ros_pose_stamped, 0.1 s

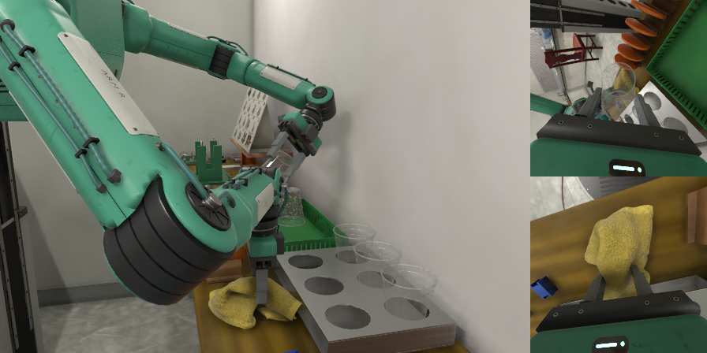R 418 -77 47, 0 1 -100, -4 100 1, 45. L 492 168 245, -58 -51 -64, 63 22 -75, 59. Base. Camera 347 -817 452, 11 97 -23, 99 -11 0
right_pose: {position: {x: 0.4180, y: -0.0772, z: 0.0474}, orientation: {x: -0.019, y: 1.000, z: 0.004, w: 0.002}}
right_gripper: {position: 0.0450}
left_pose: {position: {x: 0.4921, y: 0.1680, z: 0.2452}, orientation: {x: -0.472, y: -0.772, z: 0.407, w: 0.126}}
left_gripper: {position: 0.0592}
base: {forward: 0.0000, left: 0.0000, turn_left: 0.000}

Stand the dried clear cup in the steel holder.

right_pose: {position: {x: 0.4173, y: -0.0736, z: 0.0776}, orientation: {x: -0.006, y: 1.000, z: 0.019, w: 0.013}}
left_pose: {position: {x: 0.4892, y: 0.1783, z: 0.2502}, orientation: {x: -0.443, y: -0.762, z: 0.451, w: 0.141}}
left_gripper: {position: 0.0568}
base: {forward: 0.0001, left: 0.0001, turn_left: 0.000}
